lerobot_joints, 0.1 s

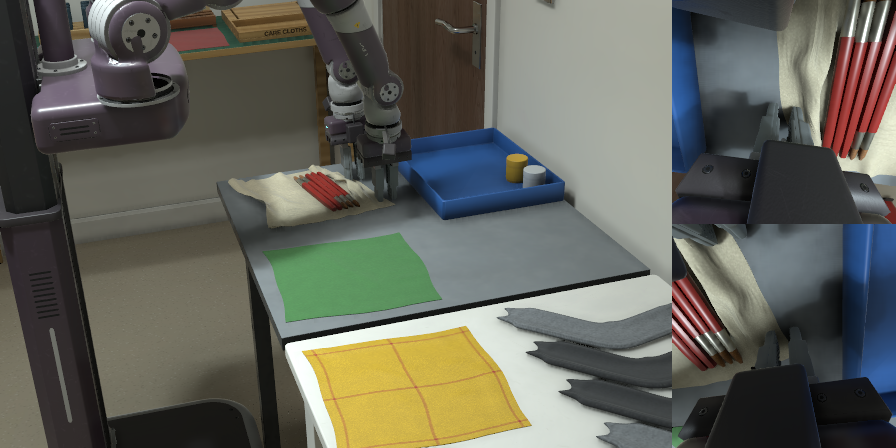R joints -15 69 12 74 10 22 -84, 510 -51 17, 3 8 -100, 100 0 3, 16. L joints -15 59 28 72 11 18 -86, 480 67 16, 3 -7 -100, -100 -1 -3, 15. Torso joints 801. Base. Camera 21 -1671 766, 21 88 -43, 97 -25 -5
{"right_j1.pos": -15.2, "right_j2.pos": 69.2, "right_j3.pos": 12.1, "right_j4.pos": 73.6, "right_j5.pos": 10.1, "right_j6.pos": 22.5, "right_j7.pos": -83.9, "right_grip.pos": 17, "left_j1.pos": -14.5, "left_j2.pos": 58.7, "left_j3.pos": 28.3, "left_j4.pos": 72.4, "left_j5.pos": 11.3, "left_j6.pos": 18.1, "left_j7.pos": -85.7, "left_grip.pos": 16, "t1.pos": 801.5, "forward.pos": 0.0, "left.pos": 0.0, "turn_left.pos": 0.0}

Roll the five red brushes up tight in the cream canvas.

{"right_j1.pos": -15.2, "right_j2.pos": 69.5, "right_j3.pos": 12.1, "right_j4.pos": 73.3, "right_j5.pos": 10.1, "right_j6.pos": 22.4, "right_j7.pos": -83.9, "right_grip.pos": 17, "left_j1.pos": -14.6, "left_j2.pos": 59.1, "left_j3.pos": 28.2, "left_j4.pos": 72.0, "left_j5.pos": 11.3, "left_j6.pos": 18.1, "left_j7.pos": -85.7, "left_grip.pos": 16, "t1.pos": 801.5, "forward.pos": 0.0, "left.pos": 0.0, "turn_left.pos": 0.0}
